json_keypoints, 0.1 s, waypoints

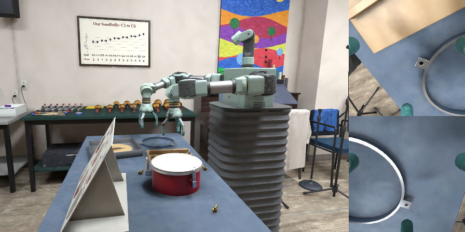R 557 -378 102, 0 1 -100, -49 -87 -1, 120, tips 0 -68 147, 59 34 146, -58 34 146. L 408 -130 106, -4 7 -100, 100 1 -4, 120, tips 0 68 147, 58 -34 147, -59 -34 147. Base. Camera 707 1252 462, -20 -96 -18, -98 20 2
{"right": {"points": [556.9, -379.3, 222.0, 591.0, -317.1, 102.6, 523.2, -439.4, 101.4], "thumb": [0.0, -68.1, 146.5], "index": [59.1, 34.3, 146.4], "middle": [-58.4, 33.8, 146.3]}, "left": {"points": [412.8, -138.0, 225.2, 477.7, -129.0, 102.7, 338.0, -131.0, 108.4], "thumb": [0.0, 68.3, 146.7], "index": [58.5, -33.5, 146.8], "middle": [-59.1, -33.8, 146.9]}, "base": [0.0, 0.0, 0.000]}

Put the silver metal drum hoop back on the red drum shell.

{"right": {"points": [555.0, -371.2, 226.9, 589.3, -309.6, 107.4, 521.8, -431.6, 106.5], "thumb": [0.0, -67.7, 146.5], "index": [58.7, 33.6, 146.1], "middle": [-58.4, 33.9, 146.2]}, "left": {"points": [411.9, -129.8, 227.5, 477.1, -121.4, 105.1, 337.3, -123.4, 110.5], "thumb": [0.0, 68.2, 146.8], "index": [58.6, -33.4, 146.7], "middle": [-59.3, -33.6, 146.8]}, "base": [4.2, -16.9, 0.005]}
